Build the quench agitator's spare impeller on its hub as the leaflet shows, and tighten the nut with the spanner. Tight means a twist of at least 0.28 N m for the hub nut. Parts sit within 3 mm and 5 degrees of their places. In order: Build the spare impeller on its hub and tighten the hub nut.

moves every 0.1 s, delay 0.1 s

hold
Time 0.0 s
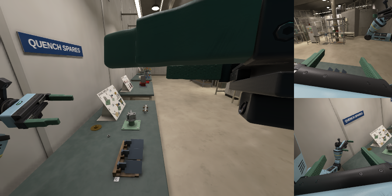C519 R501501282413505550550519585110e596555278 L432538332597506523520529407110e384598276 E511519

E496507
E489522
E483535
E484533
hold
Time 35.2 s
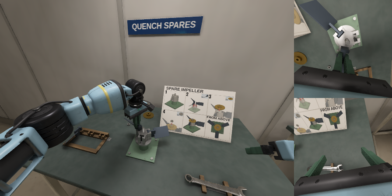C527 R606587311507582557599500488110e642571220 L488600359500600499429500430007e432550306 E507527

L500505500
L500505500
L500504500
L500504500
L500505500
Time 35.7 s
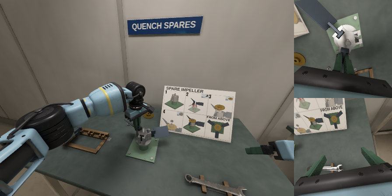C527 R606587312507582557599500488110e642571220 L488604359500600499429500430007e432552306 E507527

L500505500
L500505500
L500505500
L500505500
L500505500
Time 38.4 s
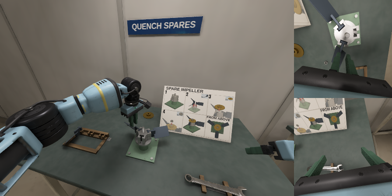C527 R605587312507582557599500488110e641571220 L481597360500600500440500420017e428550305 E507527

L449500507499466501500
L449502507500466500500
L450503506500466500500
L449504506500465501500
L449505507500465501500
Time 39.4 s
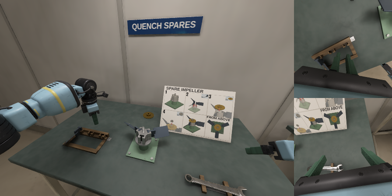C527 R606587312507582557599500488110e642571220 L426601367500600499562499421017e398552297 E507527

L450511507500466501500
L451512507501467501500
L456516506501473500500
L462520505500481500500
L473519504500490500500
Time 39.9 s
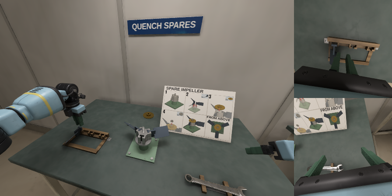C527 R606587312507582557599500488110e642571220 L401609371501600499595499468017e394554294 E507527

L484515503
L492509501
hold
hold
hold
hold
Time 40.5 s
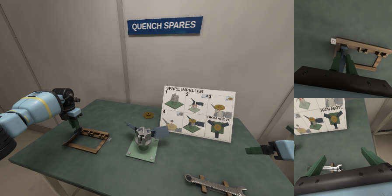C527 R605587312507582557599500488110e642571220 L394614372500600499596499473017e395557295 E507527

L500506500501499501500
L500512500502499501500
L500514500
L499512500
L500511501
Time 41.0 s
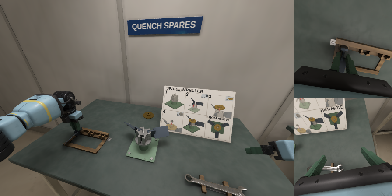C527 R606587312507582557599500488110e642571220 L394619372500600501596501474017e394559294 E507527

L500509500
L500506499
L499502498
L499500498
hold
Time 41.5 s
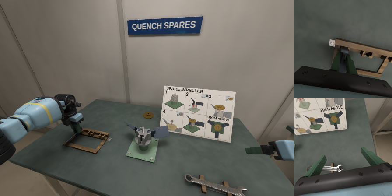C527 R605587312507582557599500488110e642571220 L394622371500600501596501474017e394561294 E507527

hold
L500500500500500500482
hold
hold
hold
hold
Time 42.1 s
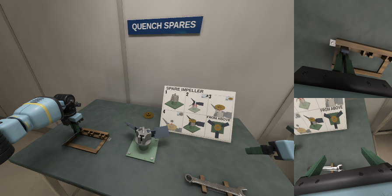C527 R606587311507582557599500488110e642571220 L394622371499600501597501474007e393561293 E507527

hold
L501489499
L502478499
L507468497
L514466495
L527470491
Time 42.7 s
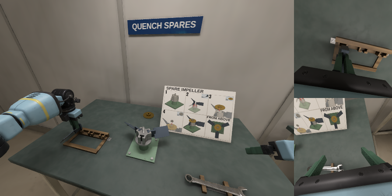C527 R606587312507582557599500488110e642571220 L396613370500600501596501474007e392557293 E507527

L539475487
L545477485499500500500e496490498
L547478485e501489501
L549480484
L549481485499500499500
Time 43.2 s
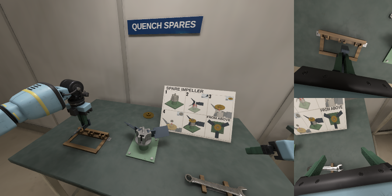C527 R606587312507582557599500488110e642571220 L417600363499600501597501474007e389552291 E507527

L550484485
L550487485
L551490484
L551493483
L551495483
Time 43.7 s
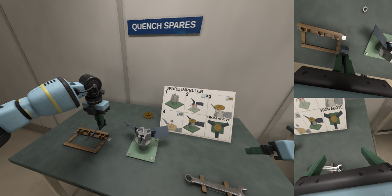C527 R606587312507582557599500488110e642571220 L444593355500600501597500474007e395550295 E507527

L552496484
L551497484
L551497484e528495511
L550497484
L549497484
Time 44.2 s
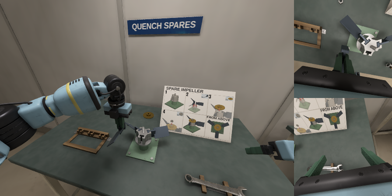C527 R606587312507582557599500488110e642571220 L472592346500600500597500474007e408549301 E507527

L543500486
L536502489
L527505491
L520506493
L510504497
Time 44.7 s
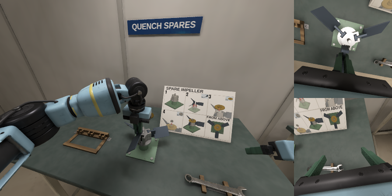C527 R605587312507582557599500488110e642571220 L492593339501600500597500474007e422549305 E507527

hold
hold
hold
hold
L500500499499501501500
L499501498
